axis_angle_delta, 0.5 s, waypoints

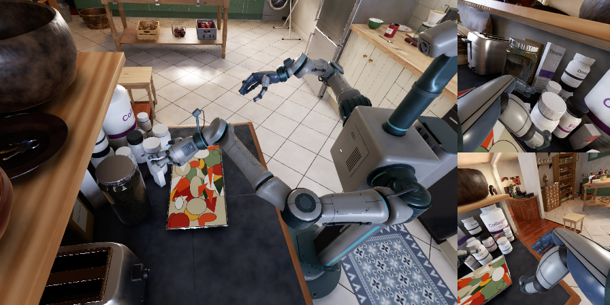R 500 -223 227, 50 59 -64, 76 -65 0, 59, tips 15 10 122, 21 84 123, 4 85 123, -13 85 119, -28 87 105. L 792 43 137, 76 -34 -55, -42 -91 -2, 82, tips 15 1 122, 23 -95 122, 6 -97 123, -9 -31 76, -18 -32 69. Camera 562 558 717, 0 -68 -73, -100 -6 6

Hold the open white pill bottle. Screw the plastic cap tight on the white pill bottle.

right position: 0.0 0.0 0.0; rotation: -0.85 -0.16 -0.50 0.1; gripper: 5.9; thumb: 0.0 0.0 0.0; middle: 0.0 0.0 0.0; ring: 0.0 0.0 0.0; little: 0.0 0.0 0.0
left position: -8.8 3.9 5.1; rotation: -0.38 0.92 -0.10 0.4; gripper: 8.2; thumb: 0.0 0.1 0.0; index: 0.0 0.0 0.0; middle: 0.0 0.0 0.0; ring: -0.1 0.0 0.1; little: 0.0 -0.1 0.1
